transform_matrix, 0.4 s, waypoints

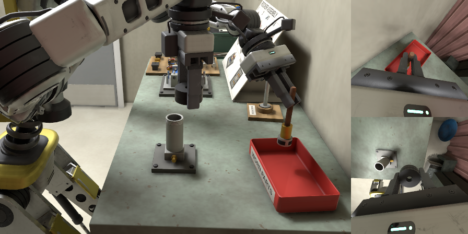R 382 -280 223, 0 0 -100, 23 -97 0, 49. L 605 -184 169, 42 -64 -64, -83 -55 0, 11. Base. Camera 350 -852 466, 1 89 -45, 100 -2 0
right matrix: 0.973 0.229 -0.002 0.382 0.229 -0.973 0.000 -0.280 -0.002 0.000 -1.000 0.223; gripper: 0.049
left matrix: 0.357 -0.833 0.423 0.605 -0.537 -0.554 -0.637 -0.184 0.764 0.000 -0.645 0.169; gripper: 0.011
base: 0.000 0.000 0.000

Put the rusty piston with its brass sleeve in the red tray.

right matrix: 0.973 0.229 -0.002 0.382 0.229 -0.973 -0.001 -0.280 -0.002 0.000 -1.000 0.223; gripper: 0.039
left matrix: 0.350 -0.835 0.424 0.605 -0.537 -0.550 -0.640 -0.184 0.768 -0.004 -0.641 0.155; gripper: 0.000
base: -0.001 0.000 0.000
